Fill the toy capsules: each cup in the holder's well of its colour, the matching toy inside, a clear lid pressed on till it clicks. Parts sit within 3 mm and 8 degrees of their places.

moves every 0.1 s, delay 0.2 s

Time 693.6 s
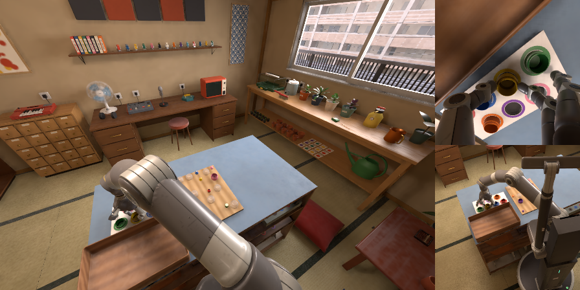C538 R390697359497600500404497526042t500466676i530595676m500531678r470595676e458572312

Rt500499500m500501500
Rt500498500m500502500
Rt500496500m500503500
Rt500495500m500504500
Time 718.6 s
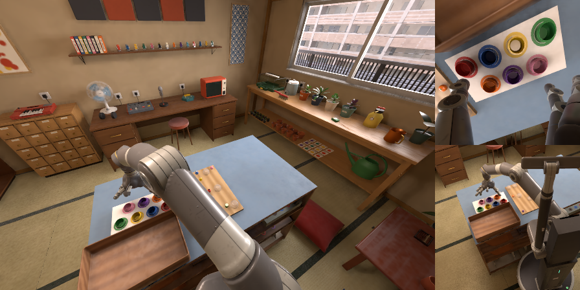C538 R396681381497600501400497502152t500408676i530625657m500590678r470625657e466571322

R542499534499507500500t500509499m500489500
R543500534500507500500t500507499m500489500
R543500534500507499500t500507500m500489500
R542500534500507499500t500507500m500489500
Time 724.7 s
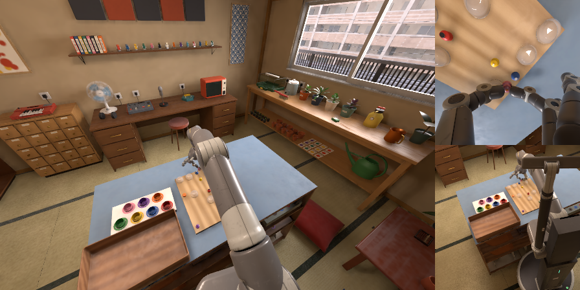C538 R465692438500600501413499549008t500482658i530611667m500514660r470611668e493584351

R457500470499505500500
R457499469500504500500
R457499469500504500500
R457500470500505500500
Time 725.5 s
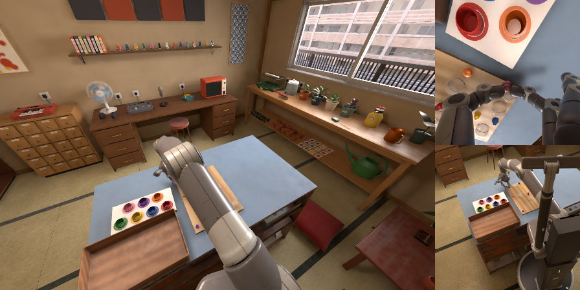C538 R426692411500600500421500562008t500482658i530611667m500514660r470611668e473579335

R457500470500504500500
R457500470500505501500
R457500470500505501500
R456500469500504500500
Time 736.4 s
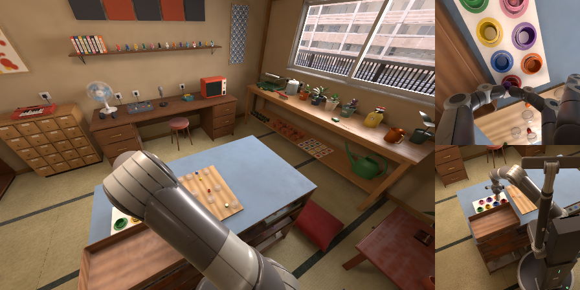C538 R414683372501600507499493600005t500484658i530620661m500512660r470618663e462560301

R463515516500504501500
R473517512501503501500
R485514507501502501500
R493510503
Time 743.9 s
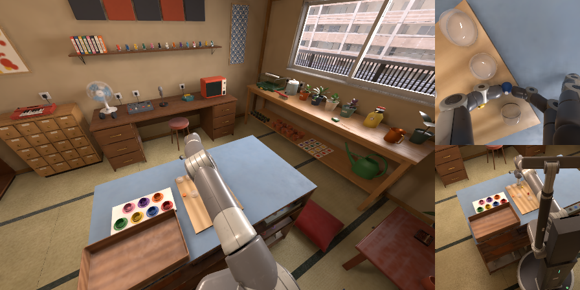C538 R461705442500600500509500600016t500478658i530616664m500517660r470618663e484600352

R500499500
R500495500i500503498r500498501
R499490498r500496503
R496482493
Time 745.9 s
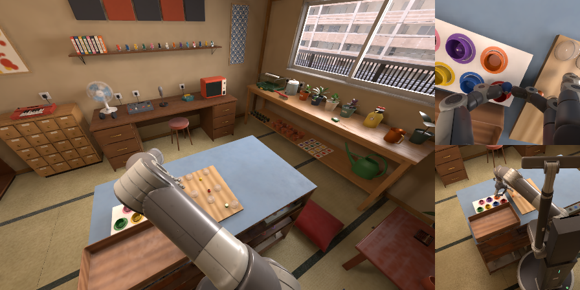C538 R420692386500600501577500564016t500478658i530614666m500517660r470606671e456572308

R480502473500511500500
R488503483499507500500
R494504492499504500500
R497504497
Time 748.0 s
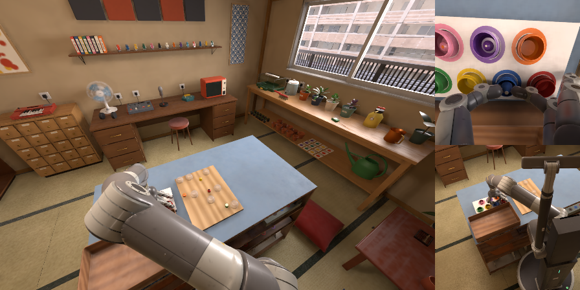C538 R408699368500600500591500542016t500478658i530614666m500517661r470606671e449576297

Rt500497500i500504497m500505500r500508495
Rt500499500i500507494r500513491
Ri500506495m500502499r500514490
Ri500505496r500511491
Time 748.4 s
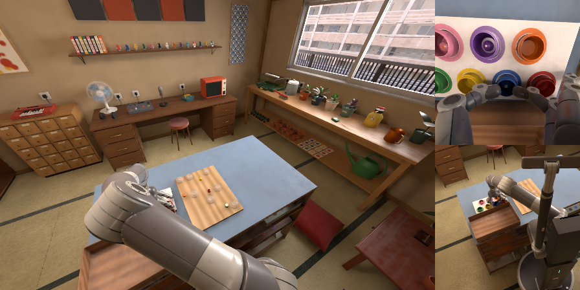C538 R408699368500600500591500542022t500475658i530615666m500521661r470607670e449576297

Ri500505496r500507494
Ri500505496
Ri500505496
Rr500501499
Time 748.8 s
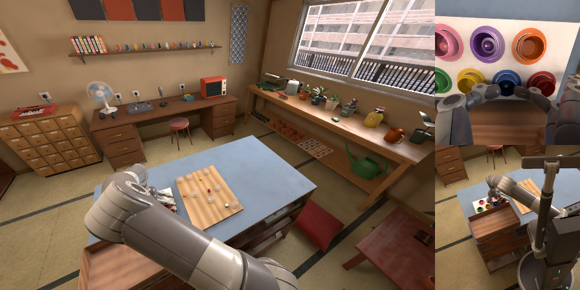C538 R408699368500600500591500542024t500475658i530620661m500523660r470622659e449576297

R500499500r500501499
R500495500i500502498
R501489501t500505500i500502498m500496500
R507483506t500502499i500501499m500498499r500499501
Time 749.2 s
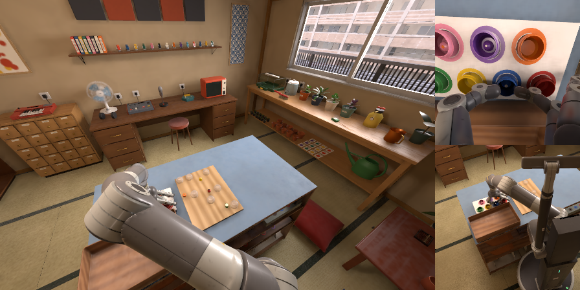C538 R408699368500600500591500542024t500475658i530623659m500523660r470624657e449576297

R514479513t500503499i500498502m500496499r500493506
R525482523500501500500t500499500i500502498m500499500r500501500
R534488532t500501499i500501499m500497499r500498501
R538494537t500502500i500504497m500499501r500504497
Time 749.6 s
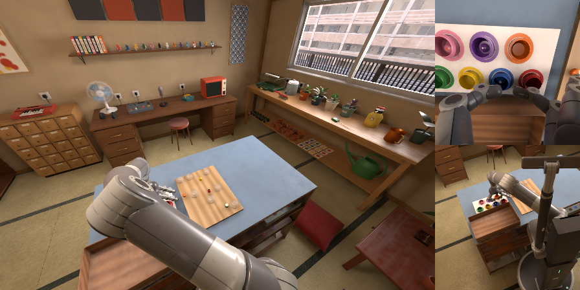C538 R412691372500600500591500542018t500478658i530621660m500519659r470621660e451572297

R539499537t500501500i500503497m500498500r500501499
R539500537t500502500i500503497m500500501r500503498
R539500537i500500499m500498499r500499501e511505525
R539500537t500501500i500501499m500500501r500501499
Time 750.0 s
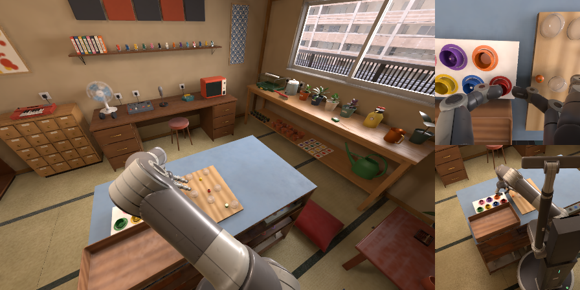C538 R429689388500600500591500542016t500479658i530623658m500518659r470623658e457569307

R539500537
R539499538
R539499537
R539500537
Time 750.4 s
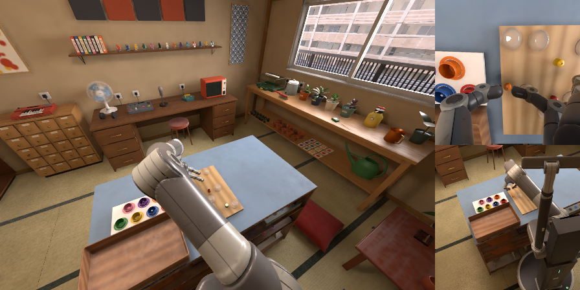C538 R446689405500600500591500542015t500479658i530625657m500518660r470624657e463572319

R537501535
R532501530
R526502524
R517503516
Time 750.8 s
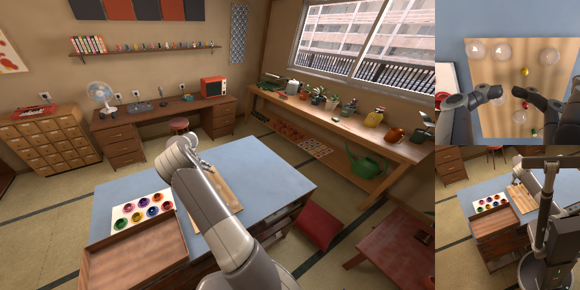C538 R462689420500600499591500542015t500479658i530625657m500518660r470625657e471576331

R509504509
R503503503
R501502501
hold
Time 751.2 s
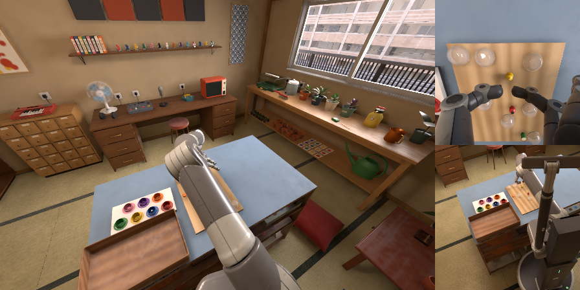C538 R469691427500600499591500542015t500479658i530625657m500518660r470625657e476579338

hold
hold
R501505500
R502511501
R502518502
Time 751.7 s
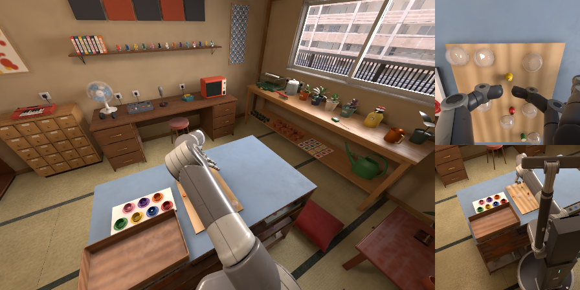C538 R469691427500600500591500541015t500479658i530625657m500518660r470625657e476580338

R502522502
R502519501
R501512500
R500505500
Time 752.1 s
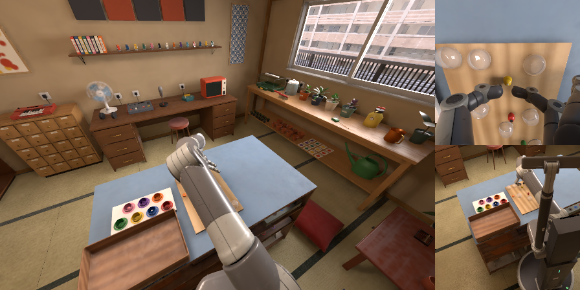C538 R470698428500600499591500541015t500479658i530625657m500518660r470625657e475584340

R500501500
hold
Rt500504500m500495500
Rt500505500
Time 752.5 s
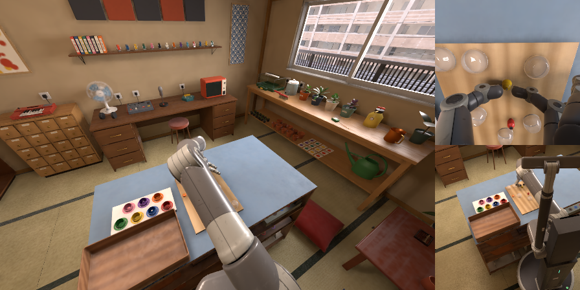C538 R470702428500600500591500541015t500479658i530625657m500518660r470625657e475585341

Rm500494499
R500500500t500504500m500494499
Rt500504500m500495500
Rm500495500
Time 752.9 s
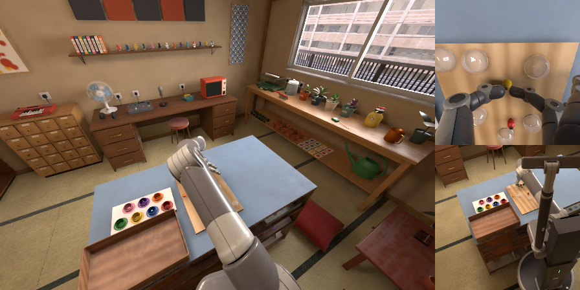C538 R470702428500600500591500541005t500484658i530625657m500512660r470625657e475585341

Rt500504500
Rt500504500
Rt500502500m500499500
Rt500501499i500498502m500496498r500498502
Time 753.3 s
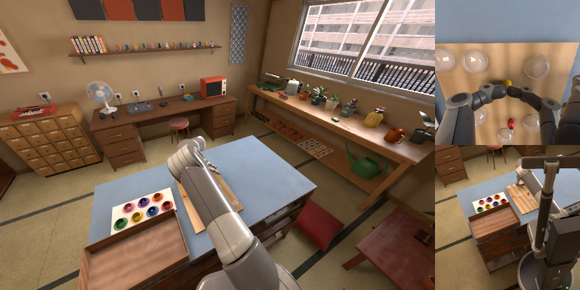C538 R470702428500600500591500541000t500487658i530625657m500508661r470625657e475585341

Rt500501498i500493506m500495497r500493506
R500499500t500502498i500493506m500494497r500493506
R500495500i500492506r500492506
R499490499i500492506r500492506
R494483495i500492506r500492506
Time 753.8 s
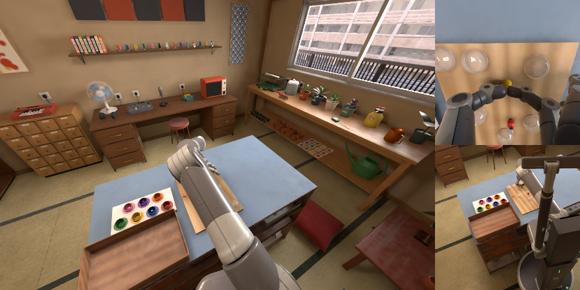C538 R470702428500600500591500541000t500487658i530620661m500508660r470620661e475585341

R487478489i500492505r500492505
R476479479i500494504r500494504
R467484471i500495503r500496502e481485473
R462491467r500497502
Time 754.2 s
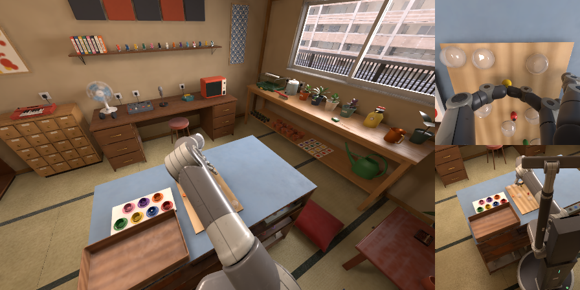C538 R467695425500600500591500541000t500487658i530610668m500508661r470610668e474581337

R460497466
R460499467
R460500466
R459500466
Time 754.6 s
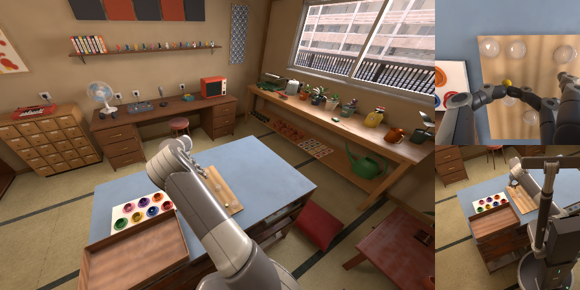C538 R451690412500600500591500541000t500487658i530606671m500508661r470606671e466574326

R459500465
R460500466
R460500466
R460500466
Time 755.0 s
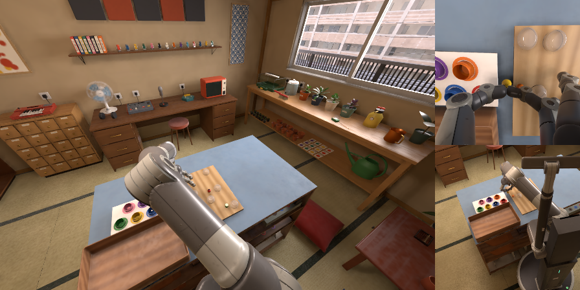C538 R433690397500600500591500541000t500487658i530606671m500508661r470605671e459573314

R459500466
R459500466
R460500466
R461500466e487508477
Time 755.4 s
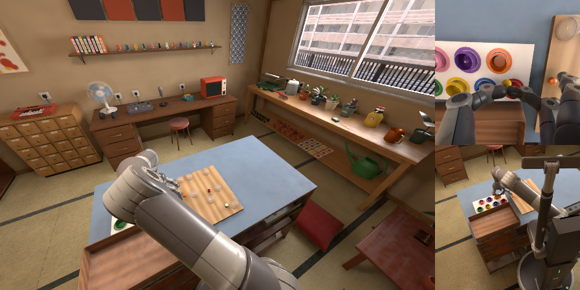C538 R415690382500600500591500541000t500487658i530606671m500508661r470605671e453573304

R462500468
R467501472
R475502479
R484503487
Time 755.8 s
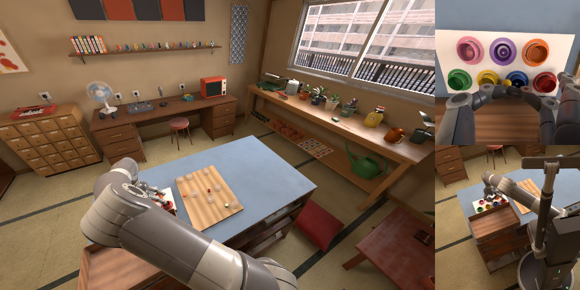C538 R398690367500600500591500541000t500487658i530606671m500508661r470605671e448576294

R491504492
R497504497
hold
R500500500
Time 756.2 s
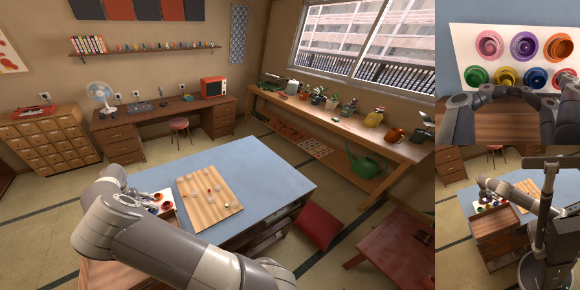C538 R390691360500600500591500541000t500487658i530606671m500508661r470605671e445579291

hold
hold
hold
R500503501
R500507501
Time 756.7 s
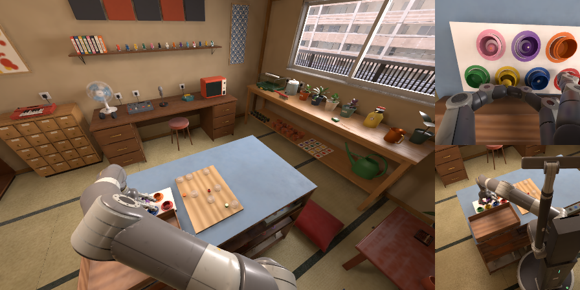C538 R390692360500600500591500541000t500487658i530606671m500508661r470605671e445579291

R501513500
R501516500
R501513501
R500508501
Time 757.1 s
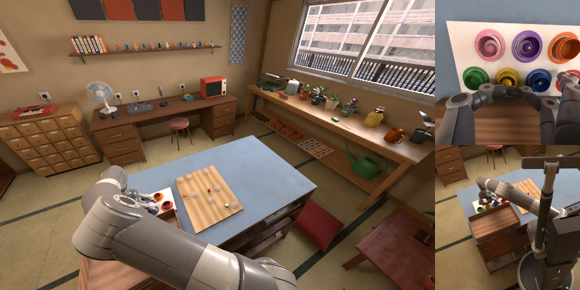C538 R390695360500600500591500541000t500487658i530606671m500508661r470605671e445581291

hold
Rm500496498
Rt500501499m500499499
R500500500t500499500m500501500
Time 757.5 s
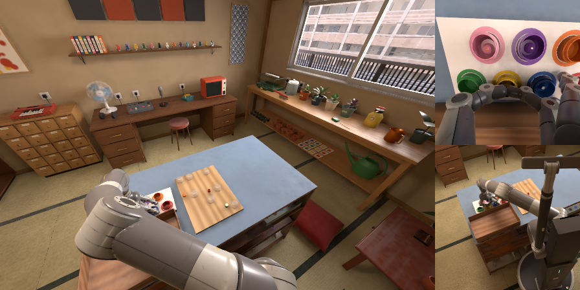C538 R390699360500600500591500541000t500487658i530606671m500508661r470605671e444583292

Rt500494500i500506496m500507500r500506496
Rt500492501i500512492m500510500r500513491
Rt500494500i500514490r500515489
Ri500512491r500512491
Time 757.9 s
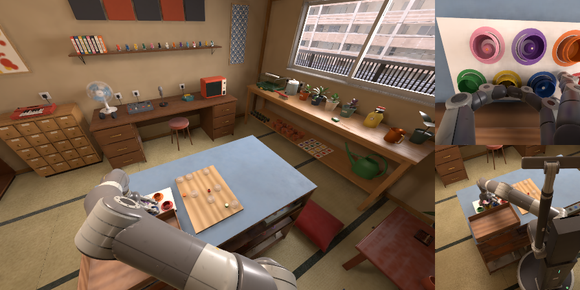C538 R390699360500600500591500541001t500486658i530607670m500509661r470606671e444583292

Rt500499499i500508494r500508494
Ri500505496r500505496
hold
hold
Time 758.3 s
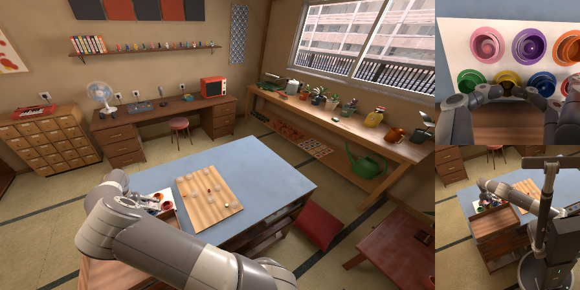C538 R390699360500600500591500541014t500480658i530622659m500518661r470622659e444583292

Rr500502498
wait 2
R500495500t500496500m500504499
R501490500
R507485504500499500500
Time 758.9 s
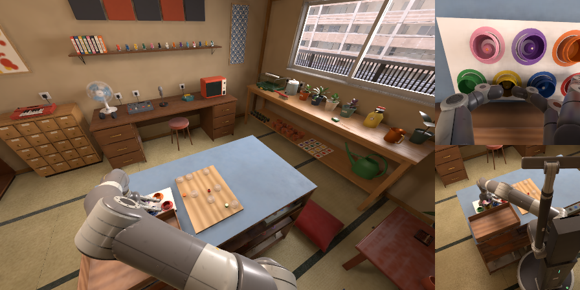C538 R390699360500600500591500541014t500480658i530624658m500518661r470622659e444583292

R516482509500497500500i500501499m500502500
R528486516500496499500
R537492522500494499500
R542497526500493499500
